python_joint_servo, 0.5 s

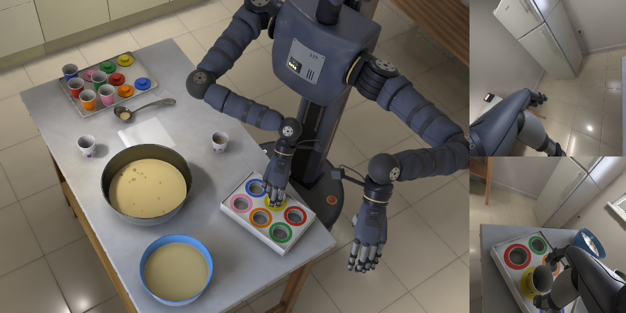R joints 73 -1 -98 104 34 -82 84, 401 163 88, 0 -1 -100, 90 44 0, 68, tips 15 5 125, 24 88 125, 6 88 125, -10 41 66, -21 39 59. L joints 107 76 -88 100 -113 86 -126, 540 471 337, 0 0 -100, -85 -52 0, 96, tips 15 12 123, 21 -106 124, 4 -106 125, -13 -107 122, -28 -104 102. Torso joints 656. Base. Camera 1257 581 1522, -49 -34 -80, -66 75 8
right.servo_j([1.268, -0.022, -1.710, 1.809, 0.602, -1.434, 1.466])
right.gripper.move(0.068)
right.move_thumb(0.015, 0.005, 0.125)
right.move_index(0.024, 0.088, 0.125)
right.move_middle(0.006, 0.088, 0.125)
right.move_ring(-0.010, 0.041, 0.066)
right.move_little(-0.021, 0.039, 0.059)
left.servo_j([1.873, 1.319, -1.542, 1.745, -1.969, 1.492, -2.207])
left.gripper.move(0.096)
left.move_thumb(0.015, 0.012, 0.123)
left.move_index(0.021, -0.106, 0.124)
left.move_middle(0.004, -0.106, 0.125)
left.move_ring(-0.013, -0.107, 0.122)
left.move_little(-0.028, -0.104, 0.102)
torso.move(0.656)
base.move(0.000, 0.000, 0.000)

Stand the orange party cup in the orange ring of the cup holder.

right.servo_j([1.363, 0.065, -1.605, 1.920, 0.723, -1.494, 1.415])
right.move_little(-0.021, 0.039, 0.060)
left.servo_j([1.872, 1.318, -1.543, 1.747, -1.970, 1.492, -2.205])
torso.move(0.657)
